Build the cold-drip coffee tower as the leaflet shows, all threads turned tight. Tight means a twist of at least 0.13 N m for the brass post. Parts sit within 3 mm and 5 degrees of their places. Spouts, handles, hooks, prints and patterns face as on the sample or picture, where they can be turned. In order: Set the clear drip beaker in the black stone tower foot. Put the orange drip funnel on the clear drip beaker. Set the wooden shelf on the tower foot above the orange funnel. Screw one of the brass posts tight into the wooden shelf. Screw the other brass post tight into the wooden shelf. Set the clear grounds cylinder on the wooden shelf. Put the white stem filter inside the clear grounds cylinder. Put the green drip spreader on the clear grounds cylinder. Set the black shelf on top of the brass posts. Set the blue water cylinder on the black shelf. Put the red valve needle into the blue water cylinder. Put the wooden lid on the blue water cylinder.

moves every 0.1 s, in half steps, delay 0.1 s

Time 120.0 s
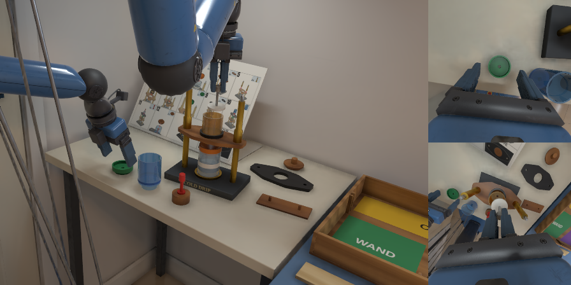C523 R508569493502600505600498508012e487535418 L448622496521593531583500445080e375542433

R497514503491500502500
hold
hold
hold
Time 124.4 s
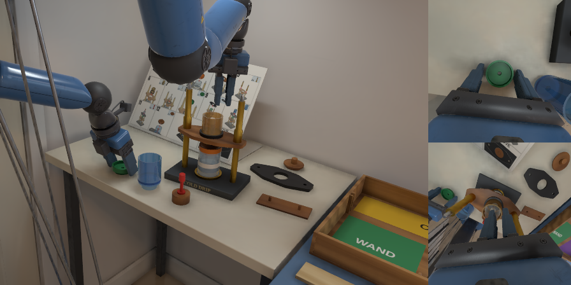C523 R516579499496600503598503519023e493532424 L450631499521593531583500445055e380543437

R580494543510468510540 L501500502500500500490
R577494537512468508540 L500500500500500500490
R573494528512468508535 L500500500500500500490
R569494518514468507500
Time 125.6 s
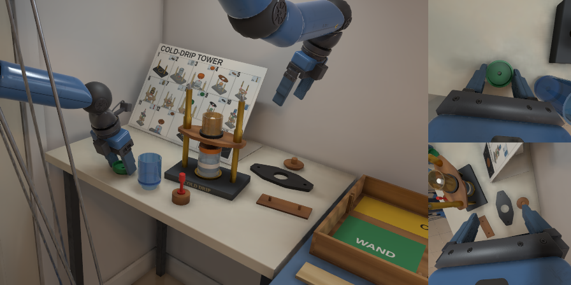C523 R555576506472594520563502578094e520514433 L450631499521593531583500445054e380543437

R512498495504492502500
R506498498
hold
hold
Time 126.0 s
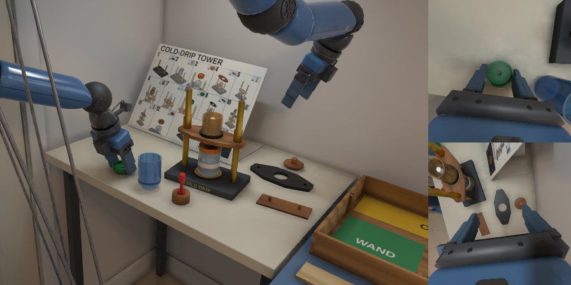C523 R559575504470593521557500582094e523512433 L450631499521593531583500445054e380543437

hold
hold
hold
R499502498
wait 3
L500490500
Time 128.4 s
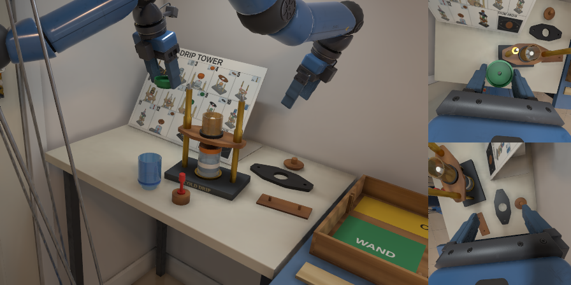C523 R558576504470593521557500582094e523513433 L483566495522593530579500439054e402542449

L599486488500508500500
L583518491500506497500
L563548492500504497500
R498498501 L537566495
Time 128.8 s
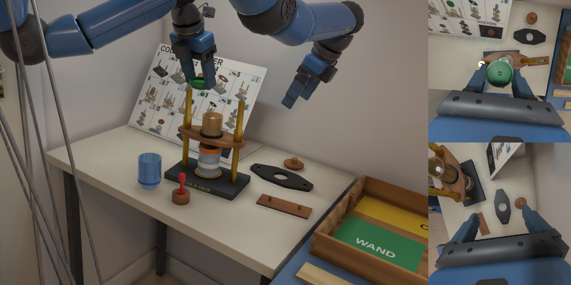C523 R559576504470593521557500582094e523513433 L501569493524593529577500436054e415539452

L514568499499502498500
L502552499
L497532500502502499500
L497516500
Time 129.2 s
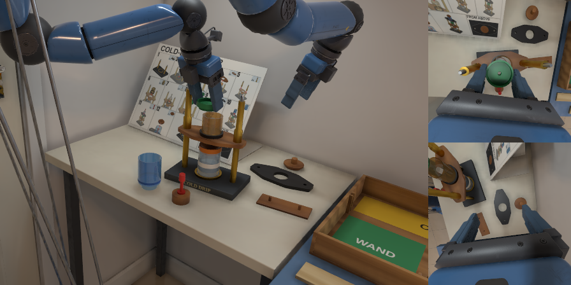C523 R558576504470593521557500582094e523512433 L504580493524593528576500435054e415539452

L499504498500500500500
L500500500
hold
hold
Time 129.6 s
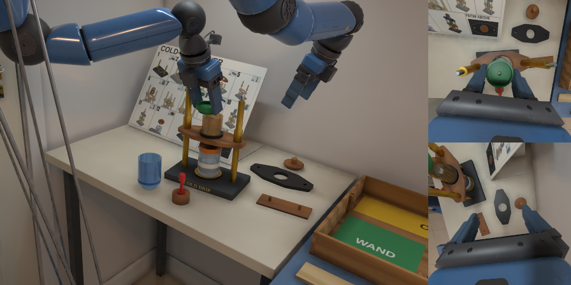C523 R558576504470593521557500582094e523512433 L503581493525593528576500435054e414540452

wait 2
L504500502
L511502504
L515504506
L516504507
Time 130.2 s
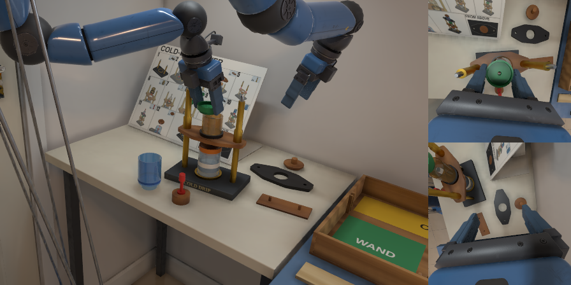C523 R558576504470593521557500582094e523512433 L505582493524593528576500435054e416539452

L511504507
L505506503
L501510502
L500510500
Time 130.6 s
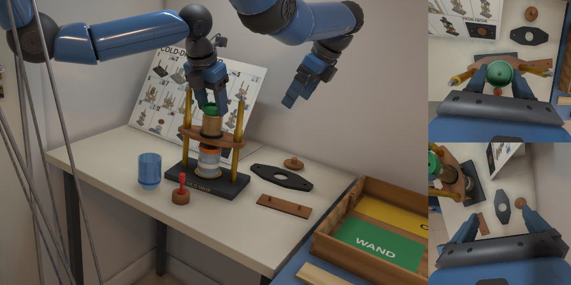C523 R559576504470593521557500582094e523512433 L507583495524593528576500435054e417538453

L499512498
L499512498
L500508500
hold
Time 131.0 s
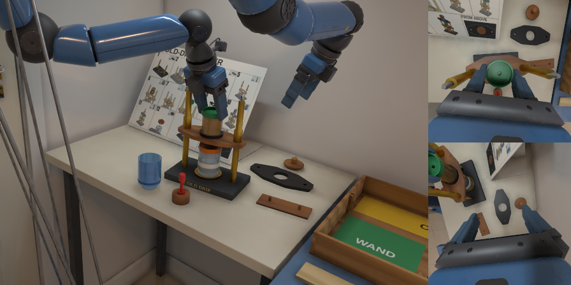C523 R558576504470593521557500582094e523512433 L507586495525593528576500435054e417539453

hold
L500500500500500500513
hold
hold
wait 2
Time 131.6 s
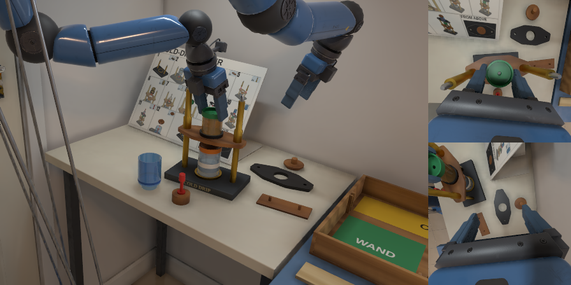C523 R558576504470593521557500582094e523512433 L507586495525593528576500435067e417539453

hold
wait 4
L497492497
L495482494
L491468489
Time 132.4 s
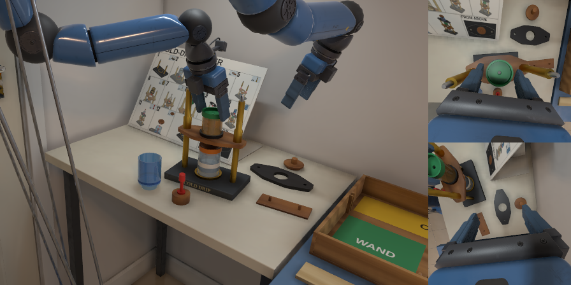C523 R558576504470593521557500582094e523512433 L507584494525593528576500435067e417539453

L490454488
L489440486
L484432484499500498500
L470438483
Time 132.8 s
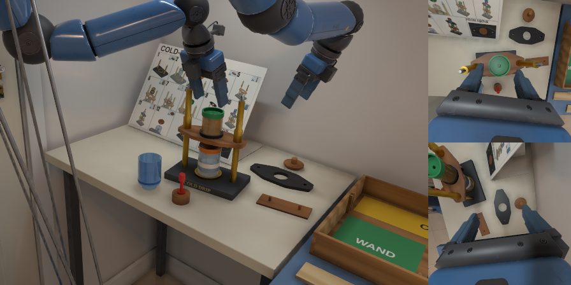C523 R558576504470593521557500582094e523512433 L505574492525593528576499435067e416539452

L456456482499502498515
L435484481499502496500
L417508481498502494500
L407522478495502494500
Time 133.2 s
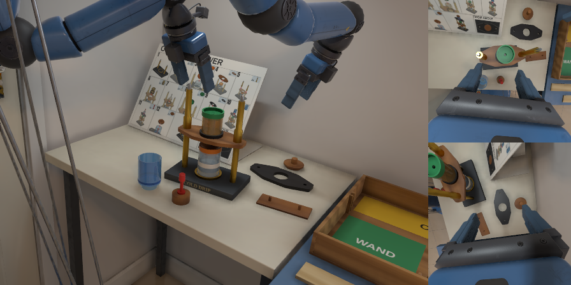C523 R559576504469593521557500582094e523512433 L493567487528592527575497434080e408541450

L403524476498502494500
L403526476498502494500
L404526478498502494500
L407526478496502495500
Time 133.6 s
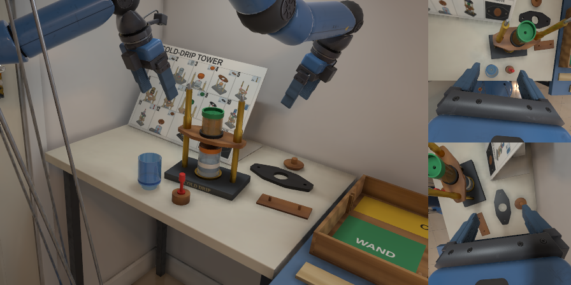C523 R558576504470593521557500582094e523512433 L472572482533591524573491433082e385543442

L410526478496502495500
L422522481498502494500
L438516484499502496500
L456512490
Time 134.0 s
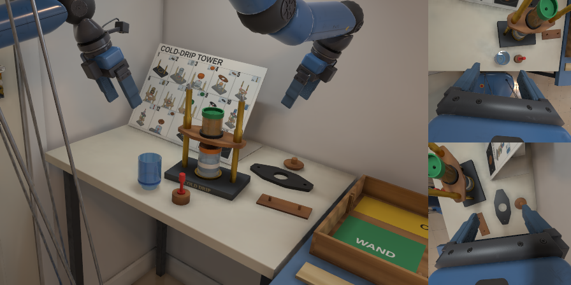C523 R558575504470593521557500582094e523512433 L452577478538590522572487432082e360537429

L475508495499500498500
L490504498
hold
hold
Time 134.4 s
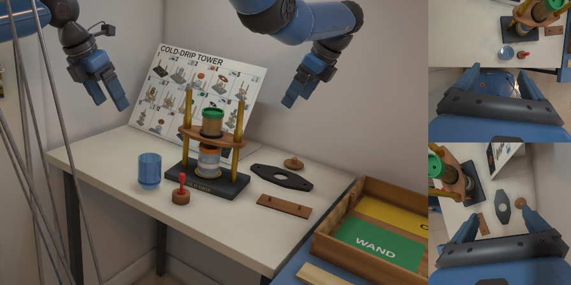C523 R558576504470593521557500582094e523512433 L449579477538590521572486432082e357536426

L500498500
hold
R499504498 L500504500
R500516500e499518498 L500516500e500516500
R500528500e499534498 L500528500e500532500
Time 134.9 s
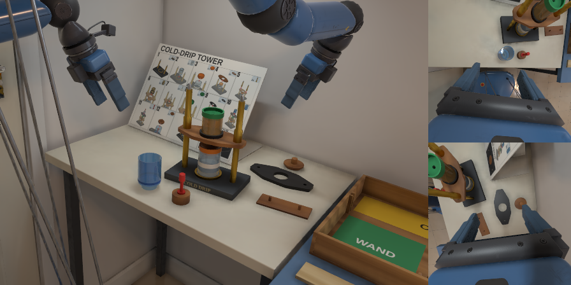C523 R558576504470593521557500582094e523514433 L449579477538590521572486432082e357537426

R500536500e499544498 L500536500e500542500
R500544500e499544498 L500544500e500542500
R500554500e500542500 L500554500e500542500
R500550500e500540500 L500552500e500542500
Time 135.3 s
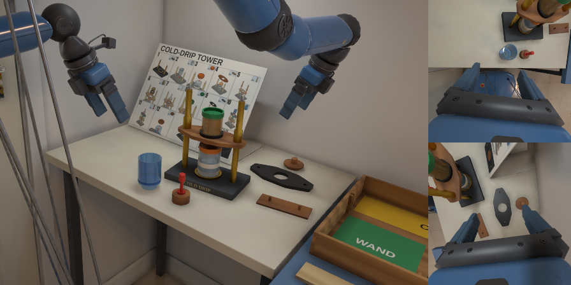C523 R558586504470593521557500582094e523523433 L449589477538590521572486432082e357546426

R500542500e500542500 L500544500e500542500
R500540500e499544498 L500540500e500542500
R500542500e499544498 L499540498e500542500
R500542500e499544498 L500540500e500542500
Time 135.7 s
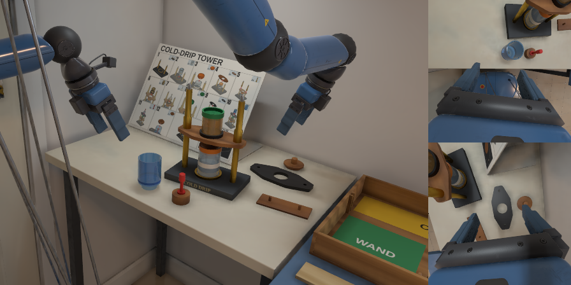C523 R558596504470593521557500582094e523532433 L449599477538590521572486432082e357555426

R500542500e500542500 L500542500e500542500
R500540500e500542500 L500542500e500542500
R500540500e499542498 L499540498e500542500
R500542500e500542500 L500542500e500542500
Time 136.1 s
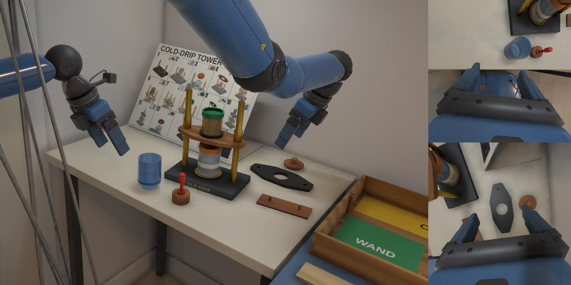C523 R558605504470593521557500582094e523542433 L449608477538590521572486432082e357565426

R500542500e499542498 L500542500e500542500
R500540500e499544498 L500542500e500542500
R500542500e499544498 L500542500e500542500
R500542500e500542500 L500542500e500542500
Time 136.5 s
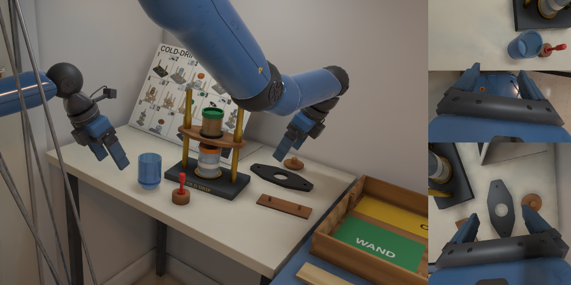C523 R558615504470593521557500582094e523551433 L449618477538590521572486432082e357574426

R500540500e499542498 L500540500e500542500
R500534500e499544498 L500534500e500542500
R500524500e497540497 L500524500e501538502
R500512500e499524498 L500512500e501522502
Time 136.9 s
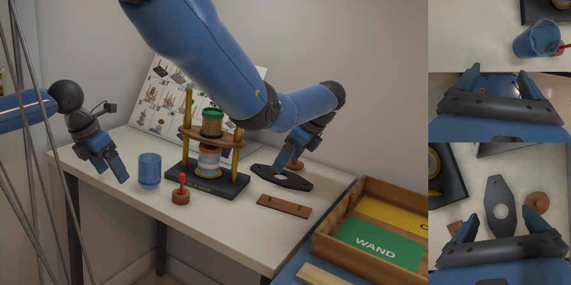C523 R558623504470593521557500582094e523560433 L449626477538590521572486432082e357583426

hold
hold
hold
hold
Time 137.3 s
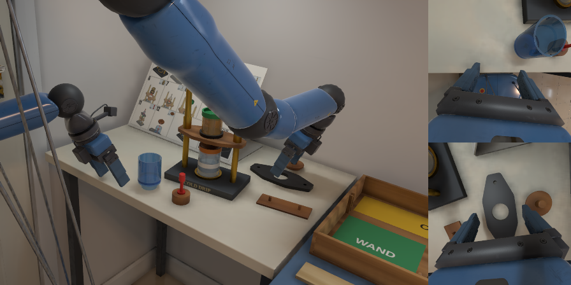C523 R558624504470593521557500582094e523561433 L449627477538590521572486432082e357584426

R498508501
R494518502
R491524505
R491528505
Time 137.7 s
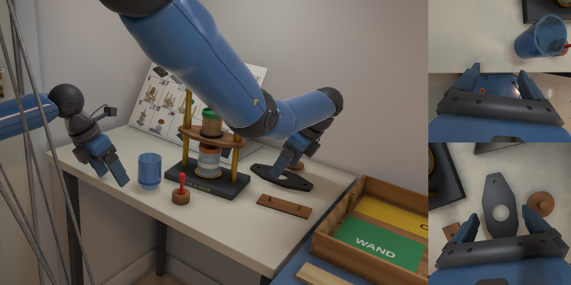C523 R557627505470593521557500582094e523561433 L449627477538590521572486432082e357584426

R494524505
R495518504
R497508503
hold
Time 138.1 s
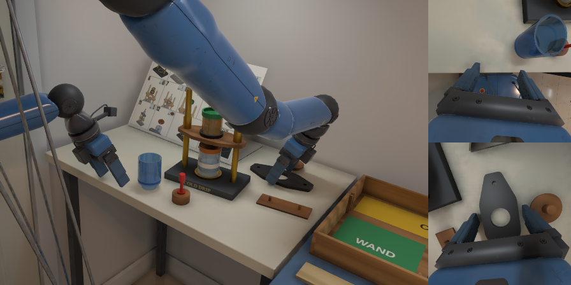C523 R556631506470593521557500582094e523560434 L449627477538590521572486432082e357584426

hold
R499500498500500500460
R500500500500500500460
R500500500500500500460
R500500500500500500460
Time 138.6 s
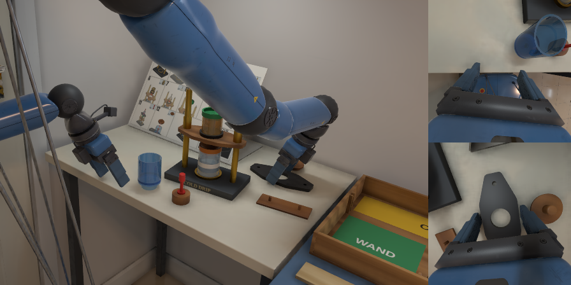C523 R556631506470593521557500582080e523560434 L449627477538590521572486432082e357584426

R500500500500500500490
R500500500500500500490
R500500500500502500490
hold
hold
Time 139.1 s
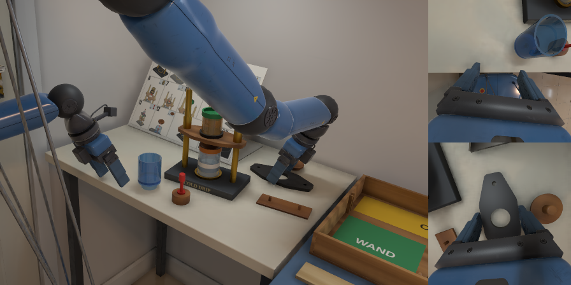C523 R556631506470593521558500582079e523560434 L449627477538590521572486432082e357584426

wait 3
R499496498 L500496500
R499488498e499492498 L499488498e500488500
R500478500e500476500 L499478498e498476501
R500466500e501464502 L500468500e500464500
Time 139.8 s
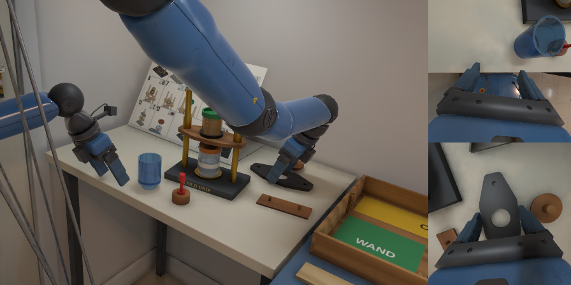C523 R556629506470593521558500581079e523558434 L449625477538590521572486432082e357582426

R500456500e499462498 L500460500e500460500
R500448500e497462497 L500450500e501460502
R499452498e499462498 L500450500e501460502
R500458500e500460500 L500456500e500458500
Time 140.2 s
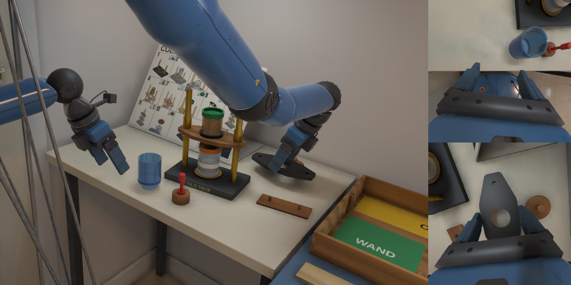C523 R556619506470593521558500582079e522550434 L449615477538590521572486432082e357573426

R500460500e500460500 L500460500e500460500
R500458500e500462500 L500460500e500460500
R500460500e500460500 L500462500e500460500
R500460500e500460500 L499460498e500460500
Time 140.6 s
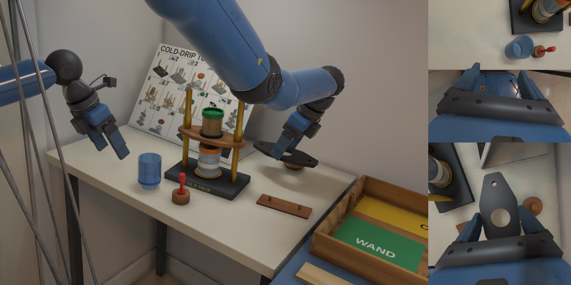C523 R556612506470593521558500581079e522543434 L449607477538590521572486432082e358566426

R500460500e500462500 L499462498e498460501
R500458500e499462498 L500460500e500460500
R499462498e500460500 L500462500e500460500
R499462498e500460500 L500462500e500458500
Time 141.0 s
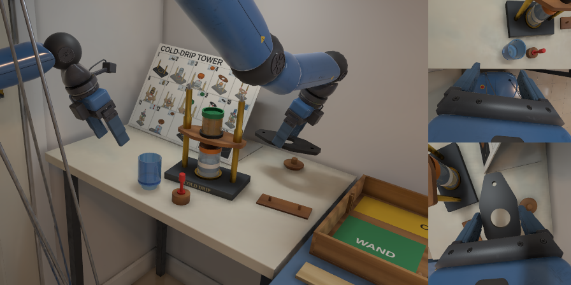C523 R556602506470593521558500581079e522532434 L449597477538590521572486432082e357556426

R500458500e500460500 L500458500e500458500
R500456500e500460500 L500458500e500460500
R500458500e500460500 L500460500e500460500
R500462500e500460500 L499462498e500460500
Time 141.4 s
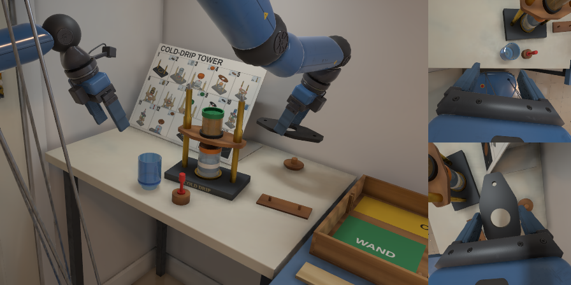C523 R556593506470593521558500581079e522523434 L449589477538590521572486432082e357547426

R500460500e500460500 L499460498e500460500
R500460500e500460500 L500462500e500460500
R500466500e500458500 L500468500e500460500
R500478500e501464502 L500478500e499466498
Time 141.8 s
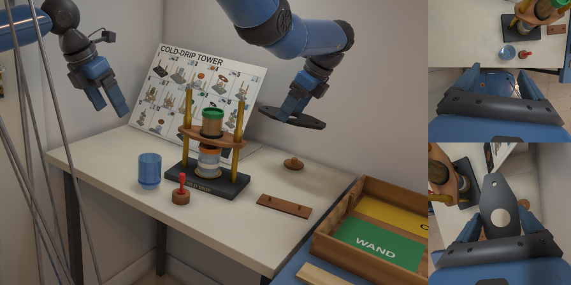C523 R556584506470593521558500581079e523514434 L449580477538590521572486432082e357538426

Re501480502 Le499482498
hold
R500498500
hold
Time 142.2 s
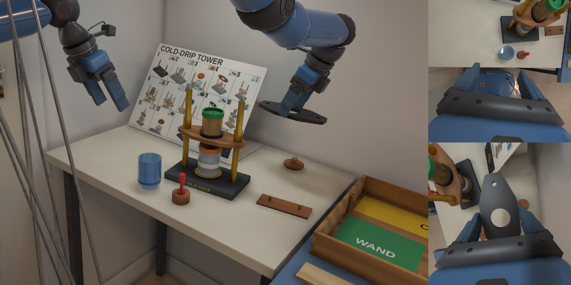C523 R556583506470593521558500581079e523512434 L449579477538590521572486432082e357536426

hold
R499488498
R499478498502498499500
R496460498
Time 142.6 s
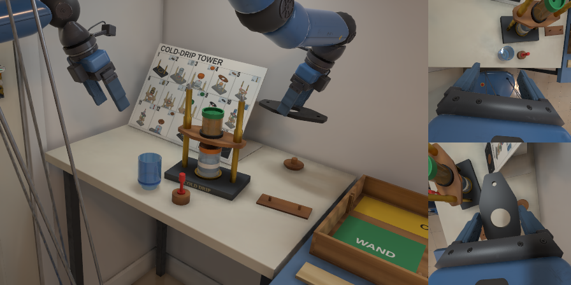C523 R556581506470593521558500582079e522513433 L449578477538590521572486432082e357536426

R489446496500498500500
R470436489501496502500
R448436481503494500500
R427454472503494500500
